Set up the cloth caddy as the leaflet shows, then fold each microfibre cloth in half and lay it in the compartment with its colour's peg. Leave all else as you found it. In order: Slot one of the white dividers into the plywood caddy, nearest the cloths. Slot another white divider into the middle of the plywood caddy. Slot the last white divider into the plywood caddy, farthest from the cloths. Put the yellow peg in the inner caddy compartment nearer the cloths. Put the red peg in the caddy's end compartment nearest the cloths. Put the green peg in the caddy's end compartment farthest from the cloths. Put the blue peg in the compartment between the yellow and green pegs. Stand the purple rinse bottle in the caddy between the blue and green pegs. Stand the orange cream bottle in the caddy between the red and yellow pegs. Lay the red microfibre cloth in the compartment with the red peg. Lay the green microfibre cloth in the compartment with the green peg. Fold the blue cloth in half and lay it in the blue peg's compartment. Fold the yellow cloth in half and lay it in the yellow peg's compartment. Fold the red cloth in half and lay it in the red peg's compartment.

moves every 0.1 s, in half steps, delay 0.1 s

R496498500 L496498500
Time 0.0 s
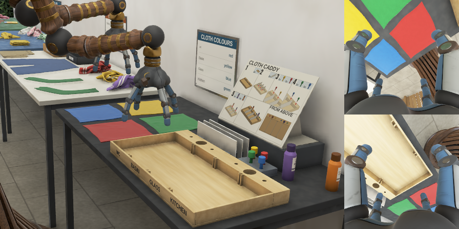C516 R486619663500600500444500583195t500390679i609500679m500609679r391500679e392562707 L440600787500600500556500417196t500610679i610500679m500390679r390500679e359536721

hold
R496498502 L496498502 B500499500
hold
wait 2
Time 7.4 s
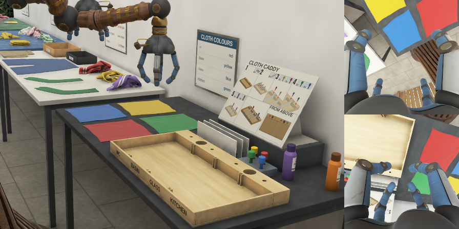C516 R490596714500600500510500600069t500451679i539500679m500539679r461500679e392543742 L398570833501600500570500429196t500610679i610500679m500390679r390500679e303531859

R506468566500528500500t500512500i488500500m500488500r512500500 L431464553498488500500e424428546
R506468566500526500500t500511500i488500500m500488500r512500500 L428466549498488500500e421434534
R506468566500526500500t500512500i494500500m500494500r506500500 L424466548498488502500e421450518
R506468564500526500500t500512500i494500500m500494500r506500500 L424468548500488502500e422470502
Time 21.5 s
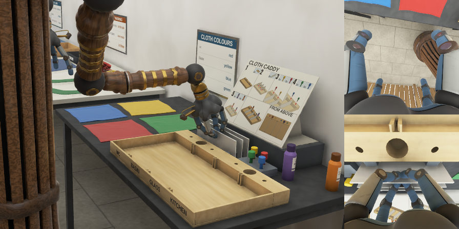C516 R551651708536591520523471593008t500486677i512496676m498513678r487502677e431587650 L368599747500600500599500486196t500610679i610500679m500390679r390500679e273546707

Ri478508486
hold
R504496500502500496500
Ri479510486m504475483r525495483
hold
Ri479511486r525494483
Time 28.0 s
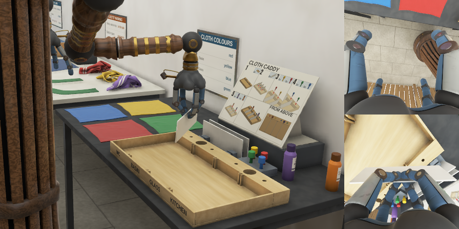C516 R521626690500600500590500543005t500487676i512498676m500512676r488500676e420560667 L368599747500600500599500486196t500610679i610500679m500390679r390500679e273546707

R468500479500526500500
R470500477498526500500
R470502479500528502500
R470502479500528502500e469482495
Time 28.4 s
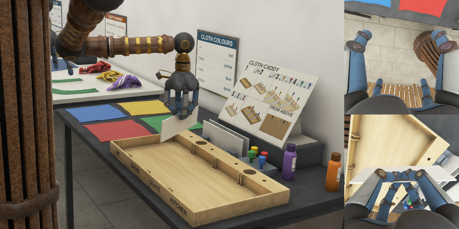C516 R514627686500600500597500523005t500487676i512498676m500512676r488500676e412558665 L368599747500600500599500486196t500610679i610500679m500390679r390500679e273546707

R470500477498528500500e467480495
R468500479500528500500
R470502477500528500500t499519487
R468500479500526500500
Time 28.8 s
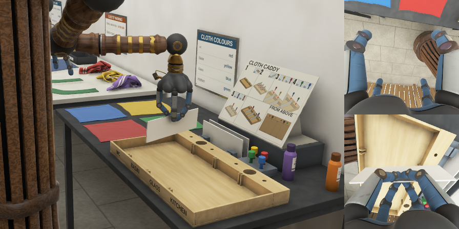C516 R507628681500600500600500500005t500487676i512498676m500512676r488500676e405555663 L368599747500600500599500486196t500610679i610500679m500390679r390500679e273546708

R470500479498526500500
R476502482498528500500
R483506486500526502500
R485516487500516502500
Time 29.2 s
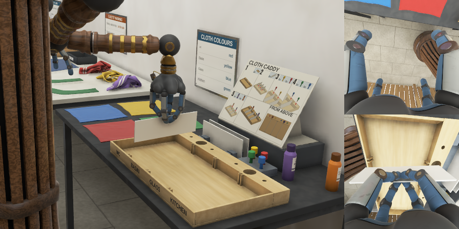C516 R500628677500600499597500476005t500487676i512498676m500512676r488500676e398552660 L368599747500600500599500486196t500610679i610500679m500390679r390500679e273546708

R487528489
R493528491
R497518494
hold
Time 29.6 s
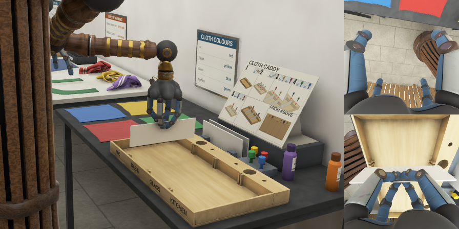C516 R497634675500600499596500472005t500487676i512498676m500512676r488500676e396553659 L368599747500600500599500486196t500610679i610500679m500390679r390500679e273546708

R500500498
hold
hold
R500498498502500500500
hold
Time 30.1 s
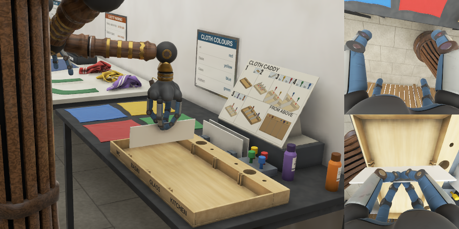C516 R497635676499600499596500472005t500487676i512498676m500512676r488500676e396553658 L368599747500600500599500486196t500610679i610500679m500390679r390500679e273546708

hold
R502500498500500498500
R502502498
R500504496498502498500
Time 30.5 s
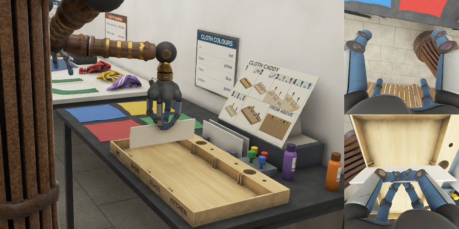C516 R497635676500600500596500472005t500487676i512498676m500512676r488500676e396553658 L368599747500600500599500486196t500610679i610500679m500390679r390500679e273546708

R500508496
R500510498498502496500t499520486i479516485
R500508498496502496500
R498508496496502496500
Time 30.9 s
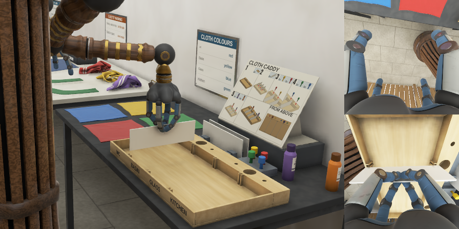C516 R497637676502600498596497471005t500487676i512498676m500512676r488501676e395554657 L368599747500600500599500486196t500610679i610500679m500390679r390500679e273546708

R498510496
R500510496500502498500
R500510498
R500510498
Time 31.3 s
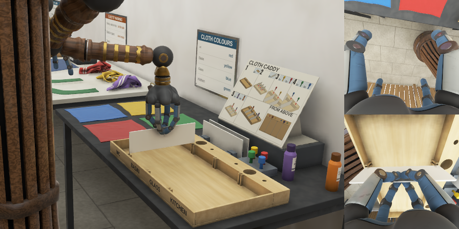C516 R497639675504600496595495469005t500487676i512498676m500512676r488501676e394555655 L368599747500600500599500486196t500610679i610500679m500390679r390500679e273546708

R500510498
R502508498
R502508498
R502510496
